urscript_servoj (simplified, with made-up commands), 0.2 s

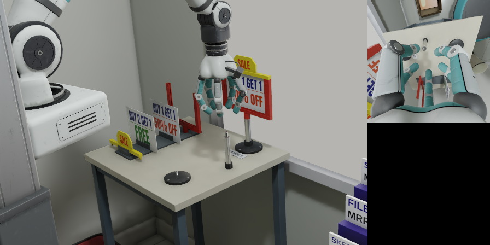R joints 9 35 106 0 39 -115, 572 -83 186, -1 0 -100, -27 96 0, 54, tips 0 -43 147, 31 -10 147, 19 25 147, -18 25 147, -31 -10 147. Torso joints 682. Base. Camera -573 -978 707, 69 63 -36, 64 -76 -9
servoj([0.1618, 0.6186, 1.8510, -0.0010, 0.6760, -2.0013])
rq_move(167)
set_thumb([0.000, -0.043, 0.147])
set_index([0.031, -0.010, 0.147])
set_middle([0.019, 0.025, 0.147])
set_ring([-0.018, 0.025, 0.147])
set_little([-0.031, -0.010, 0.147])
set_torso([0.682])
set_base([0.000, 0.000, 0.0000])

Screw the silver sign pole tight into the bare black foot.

servoj([0.1618, 0.6554, 1.8254, -0.0029, 0.6607, -2.0391])
rq_move(189)
set_thumb([0.000, -0.031, 0.147])
set_index([0.026, -0.008, 0.147])
set_middle([0.016, 0.021, 0.147])
set_ring([-0.015, 0.021, 0.147])
set_little([-0.026, -0.008, 0.147])
